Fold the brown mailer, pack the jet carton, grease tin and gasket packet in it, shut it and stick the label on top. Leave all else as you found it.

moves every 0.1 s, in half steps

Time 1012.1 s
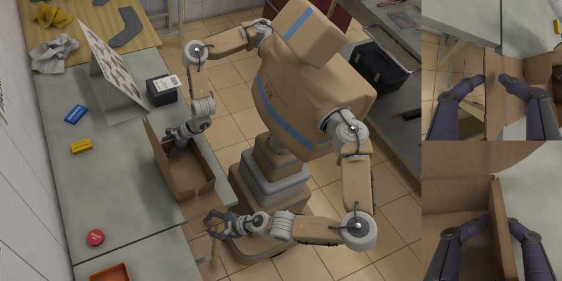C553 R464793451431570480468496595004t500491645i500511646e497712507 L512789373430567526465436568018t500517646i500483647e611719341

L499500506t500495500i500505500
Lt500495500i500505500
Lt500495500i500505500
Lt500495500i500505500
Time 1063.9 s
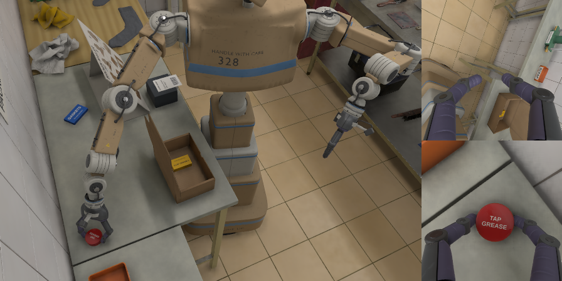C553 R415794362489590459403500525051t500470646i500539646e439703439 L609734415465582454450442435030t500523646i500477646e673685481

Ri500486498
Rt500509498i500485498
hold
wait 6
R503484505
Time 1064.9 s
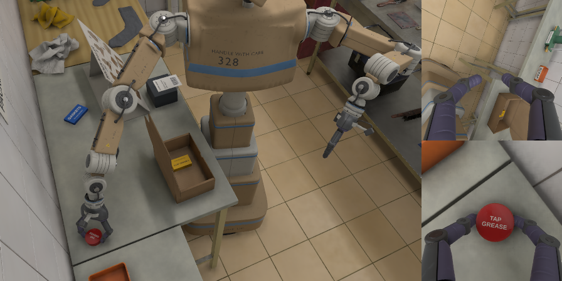C553 R415794362489590459403500525051t500471646i500538646e439703439 L609734415465582454450442435030t500523646i500477646e673685481

R503466505
R501444506
R504426508
R515416510
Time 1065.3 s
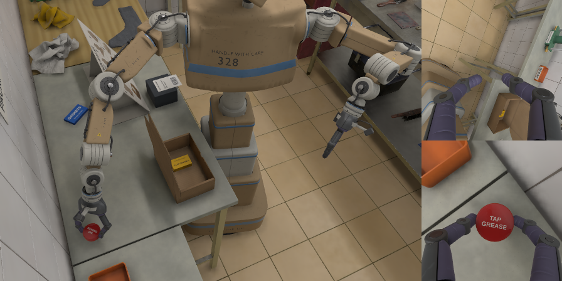C553 R416781363489590458403500525051t500471646i500538646e431692441 L609734415465582454450442435030t500523646i500477646e673685481

R530412511
R552418516
R569432522
R580440525
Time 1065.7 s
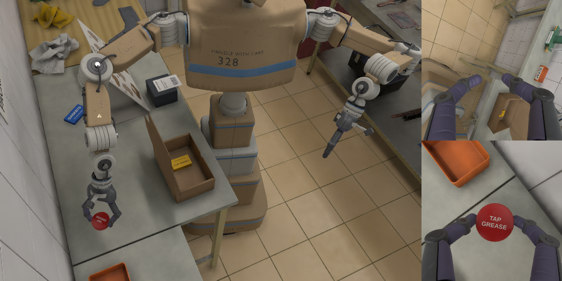C553 R426767366489590458403500525051t500471646i500538646e424679444 L609734415465582454450442435030t500523646i500477646e673685481

R580444525
R578442524
R577438526
R573432527504498498500
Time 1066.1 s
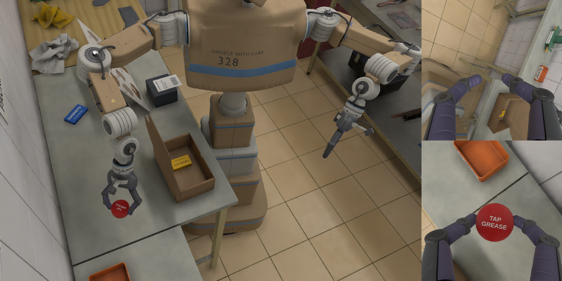C553 R445753371489590458403500525051t500471646i500538646e425671444 L609734415465582454450442435030t500523646i500477646e673685481

R566430527
R561426526
R560424525503498500500
R561422526504498498500e533446493
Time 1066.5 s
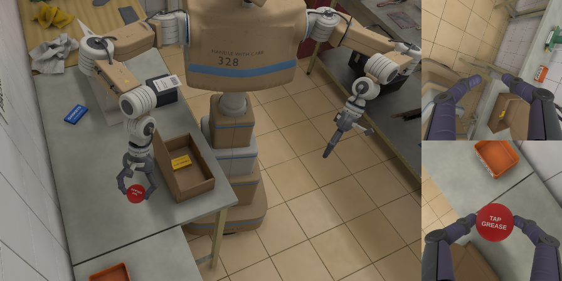C553 R456739376490591459403500523051t500471646i500538646e428663444 L609734415465582454450442435030t500523646i500477646e673685481

R563426527504498498500e542436495
R566432530506498499500e551432497
R572440532506498499500e557434499
R579452532507498498500e561444497
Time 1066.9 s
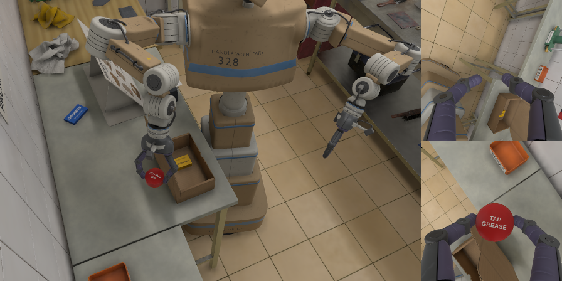C553 R473723383492592462402500521051t500471646i500538646e438648444 L609734415465582454450442435030t500523646i500477646e673685481

R583466533508498496500e566456494
R589482533511498496500e572466491
R588498534511498496500
R583514541510496497500
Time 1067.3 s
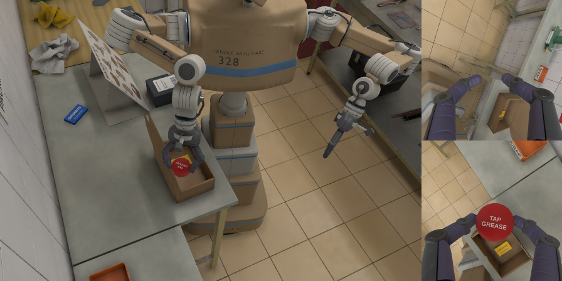C553 R493721390495595468402501520051t500471646i500538646e452640443 L610734415465582454451442435030t500523646i500477646e673685481

R571532549507496498500
R549550557
R524560563
R502568565496500499500
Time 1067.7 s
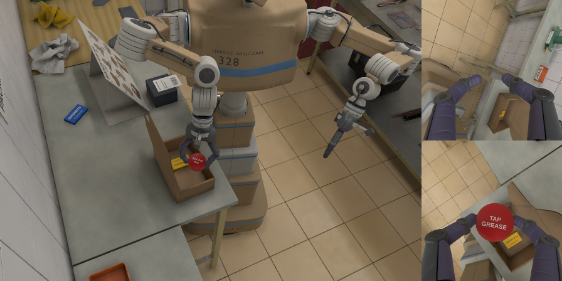C553 R502733402495595470402501519051t500471646i500538646e458644439 L610734415465582454451442435030t500523646i500477646e673685481

R483570563493500502500
R473572563493500502500e501530486
R468572559492500501500
R467576558490500503500
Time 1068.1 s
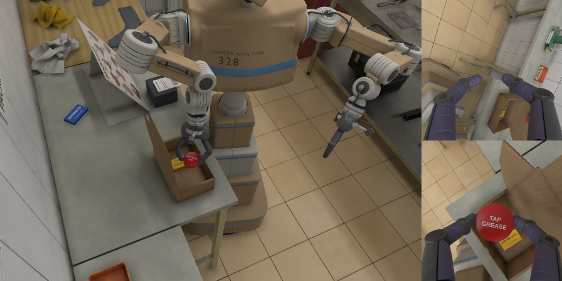C553 R497749415494593463402501519051t500471646i500538646e459651435 L610734415465582454451442435030t500523646i500477646e673685481

R467574551492500504500
R471578546493500502500
R477574538494502501500
R483560528496502502500
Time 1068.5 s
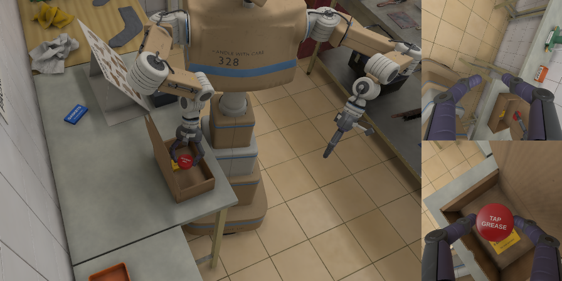C553 R492765423493591459402501519051t500471646i500538646e465665430 L610734415465582454451442435030t500523646i500477646e673685481

R490540515
R495520506
R498504503
hold
hold
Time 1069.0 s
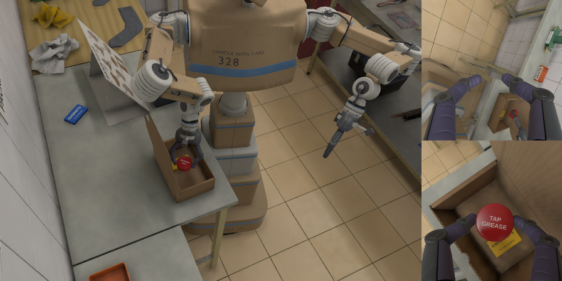C553 R491770425492591458402500519051t500471646i500538646e467671429 L610734415465582454451442435030t500523646i500477646e673685481

R499514502
R499534502
R499552502e502546494
R499562502
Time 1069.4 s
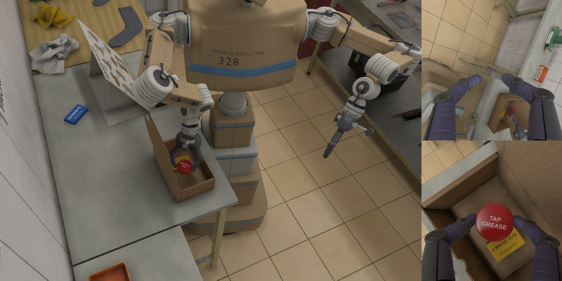C553 R491777425492591459402500519051t500471646i500538646e468677428 L610734415465582454451442435030t500523646i500477646e673685481

R499562502e486564502
R498554503e475566506
R498538503e477550507
R498526503t500506499i500489499e479536507
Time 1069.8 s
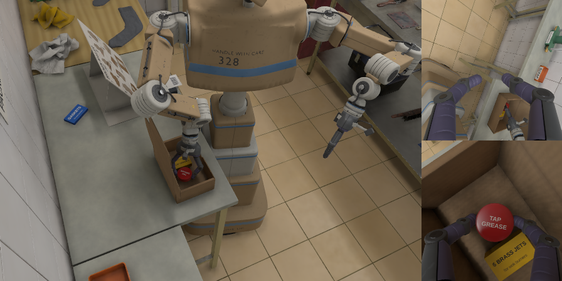C553 R491790424491591459402500519051t500471646i500538646e465690429 L610734415465582454451442435030t500523646i500477646e673685481

R499520504t500502500i500496500e482530506
R499512504t500499500i500501500e485522506
R499504502t500497500i500503500e490508503
Rt500495500i500505500
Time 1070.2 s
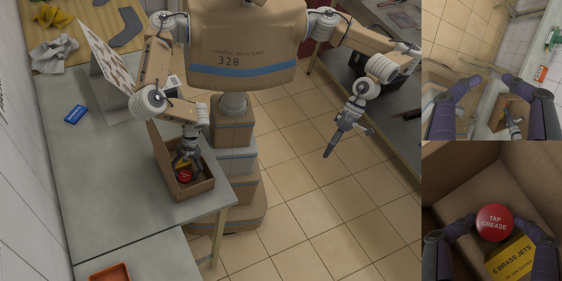C553 R491793425492591458402500519054t500468646i500539646e462695430 L610734415465582454451442435030t500523646i500477646e673685481

Rt500489500i500507500
Ri500507500
Rt500495500i500507500
hold
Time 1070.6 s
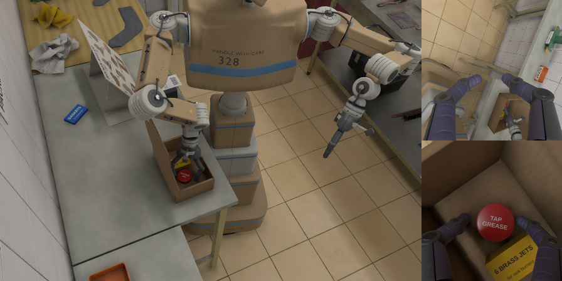C553 R491793424492591458402500519070t500458646i500546646e462695430 L610734415465582454451442435030t500523646i500477646e673685481

hold
hold
hold
Ri500500501
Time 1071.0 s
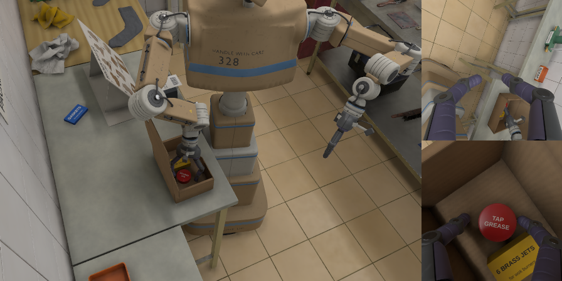C553 R491793424492591458402500519073t500459646i500548646e462695430 L610734415465582454451442435030t500523646i500477646e673685481

Ri500499501
hold
Ri500498500
Ri500498500
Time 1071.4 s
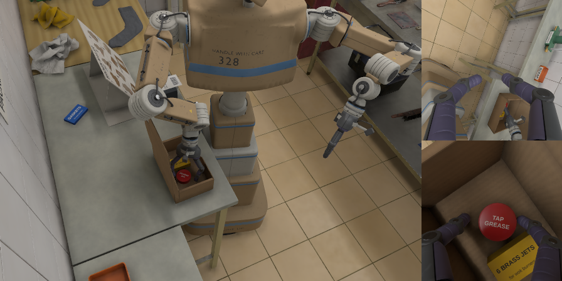C553 R491793425492591458402500519072t500459646i500548647e462695430 L610734415465582454451442435030t500523646i500477646e673685481

Ri500497500
hold
hold
Ri500498500
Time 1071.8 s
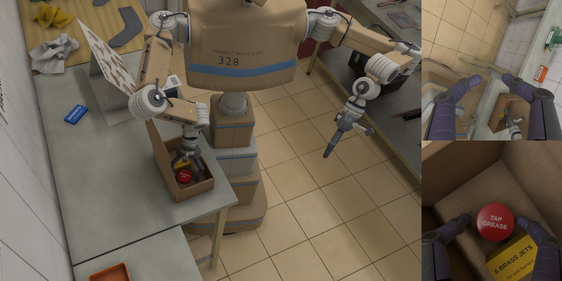C553 R491793424492591459402500519071t500459646i500546647e462695430 L610734415465582454451442435030t500523646i500477646e673685481

Ri500498500
Ri500498500
hold
Ri500498500
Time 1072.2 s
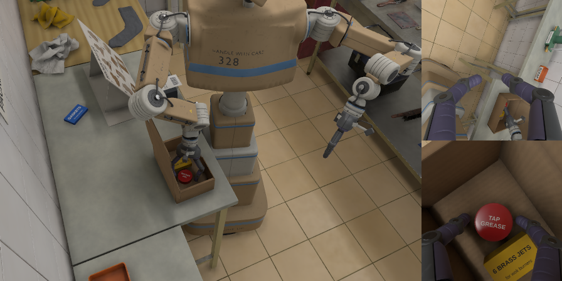C553 R491793424492591459402500519070t500459646i500545647e462695430 L610734415465582454451442435030t500523646i500477646e673685481

hold
hold
Ri500499500
hold
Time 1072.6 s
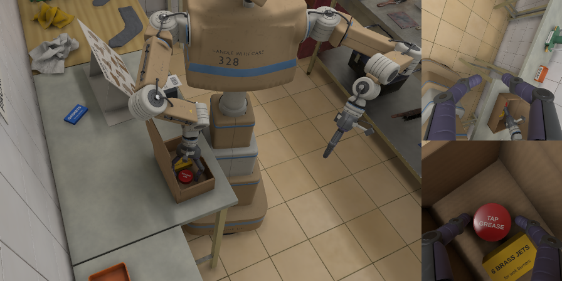C553 R491793424492591459402500519069t500459646i500544647e462695430 L610734415465582454451442435030t500523646i500477646e673685481

hold
R499496502
R499482502i500501500
R498462503i500499500
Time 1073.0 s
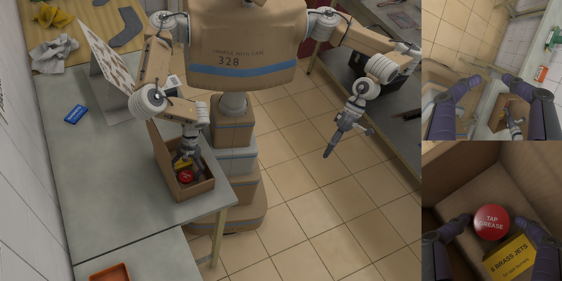C553 R491791424492591459402500519069t500459646i500544646e462694430 L610734415465582454451442435030t500523646i500477646e673685481

R499436504i500497500
R502412501e519414489
R500398500500502500500e519392495
R499400502501506496500e509382507
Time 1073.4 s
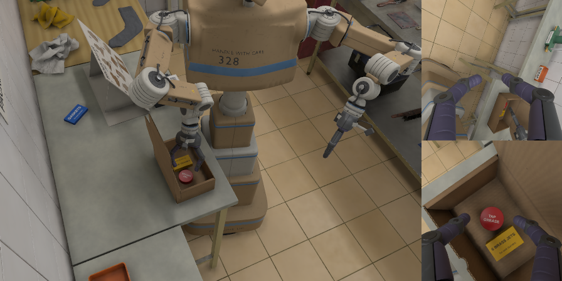C553 R491771424493591458402501520066t500459646i500541647e465677428 L610734415465582454451442435030t500523646i500477646e673685481

R500414503503516490500
R502430504507526485500
R504440501507530482500
R504450498506530479500
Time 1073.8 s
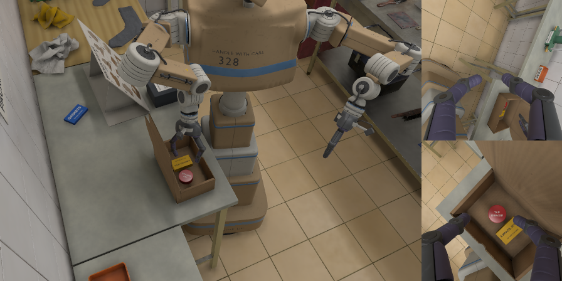C553 R492757425496593463409512539066t500459646i500541647e460659432 L609734415465582454450442435030t500523646i500477646e673685481

R504452498506530479500
R506452499507530482500
R506454499507530482500
R505454497508530481500t500494500i500506500
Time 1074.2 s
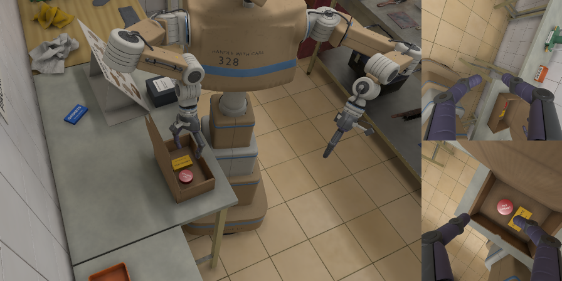C553 R493748424501594467421521557066t500459646i500541647e450652437 L609734415465582454451442435030t500523646i500477646e673685481

R505452497508528481500t500482500i500518500
R505452497508528481500t500477500i500526500
R507452495508530481500e466478527
R505452494508530481500t500488499
